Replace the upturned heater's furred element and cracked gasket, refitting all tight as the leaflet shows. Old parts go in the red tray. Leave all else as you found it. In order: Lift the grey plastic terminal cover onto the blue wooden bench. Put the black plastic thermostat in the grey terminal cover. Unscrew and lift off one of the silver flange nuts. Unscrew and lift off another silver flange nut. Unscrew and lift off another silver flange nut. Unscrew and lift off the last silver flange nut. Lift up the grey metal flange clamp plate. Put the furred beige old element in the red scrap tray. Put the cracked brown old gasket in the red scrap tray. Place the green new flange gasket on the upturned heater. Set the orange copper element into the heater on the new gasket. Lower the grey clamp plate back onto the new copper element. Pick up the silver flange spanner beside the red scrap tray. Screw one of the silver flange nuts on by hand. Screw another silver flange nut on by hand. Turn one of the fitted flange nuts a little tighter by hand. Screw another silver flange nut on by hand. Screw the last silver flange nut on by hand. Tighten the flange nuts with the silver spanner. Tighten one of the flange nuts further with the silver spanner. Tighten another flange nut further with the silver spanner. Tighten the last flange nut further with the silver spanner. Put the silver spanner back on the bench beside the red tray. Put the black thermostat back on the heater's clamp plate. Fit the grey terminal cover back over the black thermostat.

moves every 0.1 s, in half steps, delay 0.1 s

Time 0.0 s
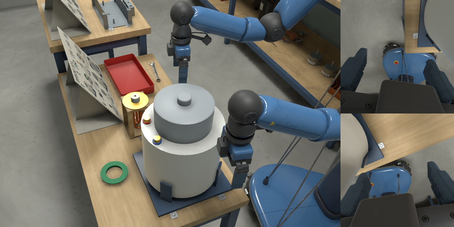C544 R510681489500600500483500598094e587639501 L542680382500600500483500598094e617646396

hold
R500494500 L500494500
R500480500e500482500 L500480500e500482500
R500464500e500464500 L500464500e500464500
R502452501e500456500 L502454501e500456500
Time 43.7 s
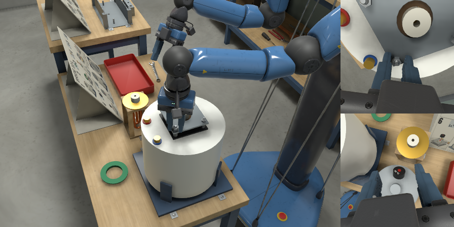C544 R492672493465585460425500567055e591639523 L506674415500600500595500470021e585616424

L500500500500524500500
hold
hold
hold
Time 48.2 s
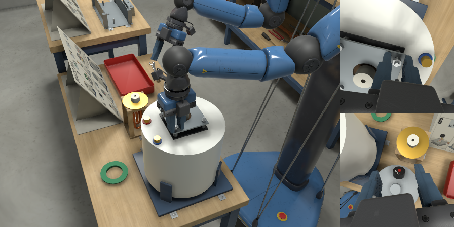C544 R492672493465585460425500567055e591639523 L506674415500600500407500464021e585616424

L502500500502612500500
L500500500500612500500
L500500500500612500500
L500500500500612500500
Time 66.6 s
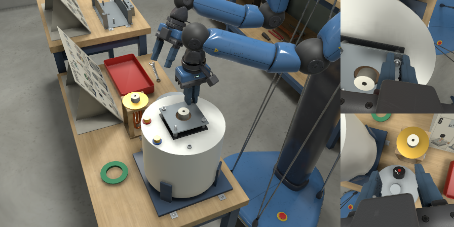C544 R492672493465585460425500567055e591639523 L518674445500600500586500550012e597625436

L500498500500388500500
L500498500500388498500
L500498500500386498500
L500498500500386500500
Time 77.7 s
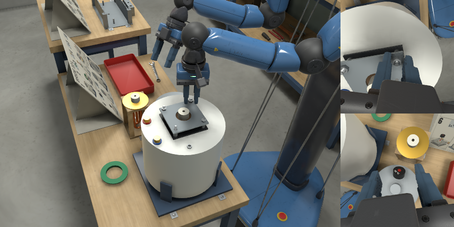C544 R492672493465585460425500567055e591639523 L518674445500600500600500491021e597624436

L500500500500606500479
L500498500500566500500
hold
L502500500500504502500
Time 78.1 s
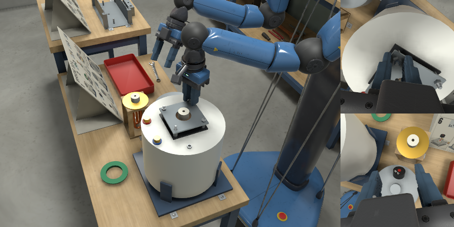C544 R492672493465585460425500567055e591639523 L518674445501600500569499428015e596624437

hold
hold
hold
hold
L502500500500452500500
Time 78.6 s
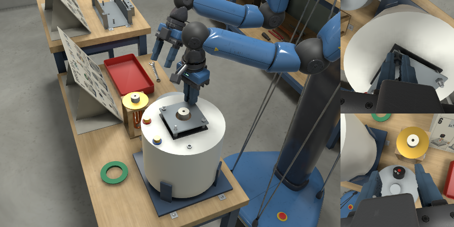C544 R492672493465585460425500567055e591639523 L518674445500600500568500427012e597625436

L502500500500402500500
L502500500500388500500
L500500500500388500500
L500500500500388500500
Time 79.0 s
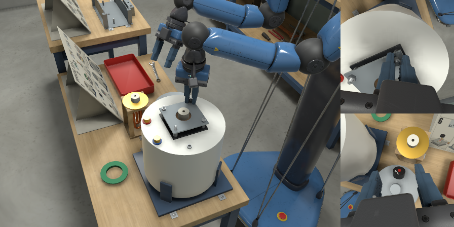C544 R492672493465585460425500567055e591639523 L518674445500600500599500487012e597625436

L500500500500386500500
L500500500500386500500
L500500500500388500500
L500500500500388500500
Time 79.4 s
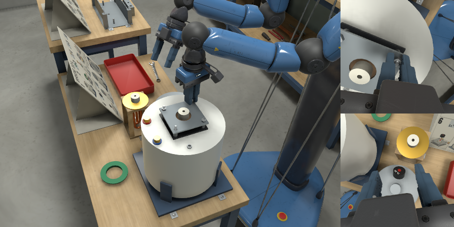C544 R492672493465585460425500567055e591639523 L518674445500600500574500568012e597625436

L500500500500388500500
L500500500500386500500
L500500500500386500500
L500500500500388500500
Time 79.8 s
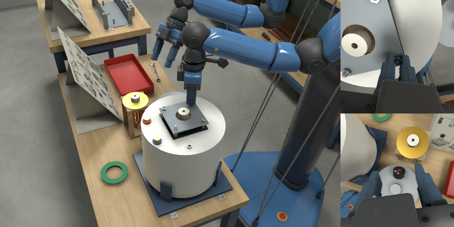C544 R492672493465585460425500567055e591639523 L518674445500600500495500600012e597625436

L500500500500388500500
L500500500500388500500
L500500498500386500500
L500500498500386500500
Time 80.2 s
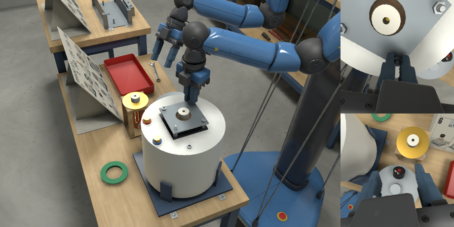C544 R492672493465585460425500567055e591639523 L518674445500600500421500561012e597625436

L500500498500388500500
L500500498500388500500
L500500498500386500500
L500500498500386498500
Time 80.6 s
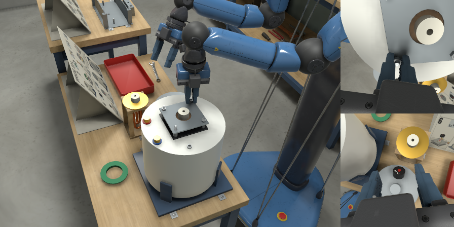C544 R492672493465585460425500567055e591639523 L518674445500600500402500478012e597625436

L500500498500388498500
L502500498500388500500
L502500498500394500500
L502500498500436498500
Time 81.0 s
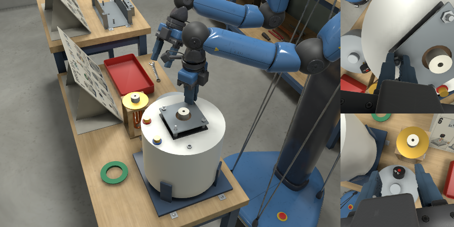C544 R492672493465585460425500567055e591639523 L518674445500600500453500412012e597625436

L502500500500478498510
L502500500500496500509
hold
hold
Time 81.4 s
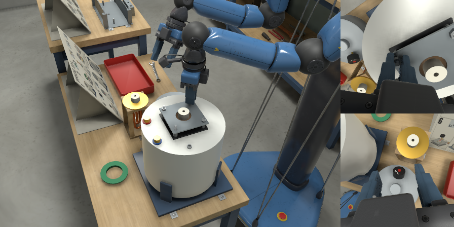C544 R492672493465585460425500567055e591639523 L518674445500600500471500404012e597625436

hold
hold
L500498500500508500500
L500498500500550500500
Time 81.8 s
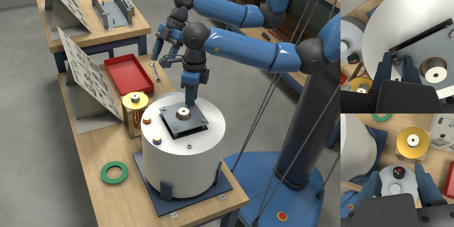C544 R492672493465585460425500567055e591639523 L518674445500600500470500405021e597625436

L500500500500592500500
L500500500500608500500
L500500500500612500500
L500498500500614500500
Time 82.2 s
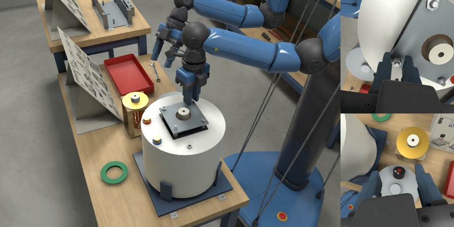C544 R492672493465585460425500567055e591639523 L518674445500600500417500445021e597625436

L500498500500614500500
L500500500500612500500
L500500500500612500500
L500500500500612500500
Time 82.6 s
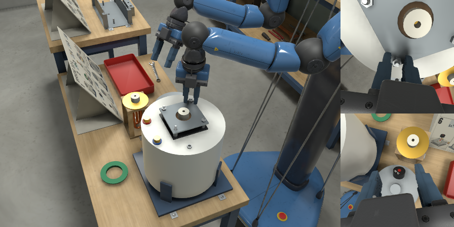C544 R492672493465585460425500567055e591639523 L518674445500600500404500529021e597624436

L500500500500612500500
L502500500500612500500
L502500500500612500500
L500498500500614500500
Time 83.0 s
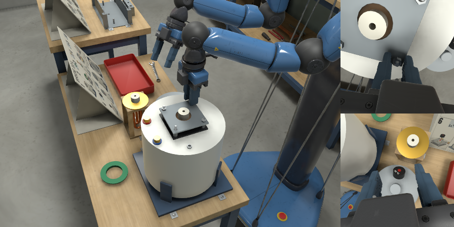C544 R492672493465585460425500567055e591639523 L518674445500600500460500592021e597625436

L500498500500614500500
L500500500500612500500
L500500500500612500500
L500500500500612500500
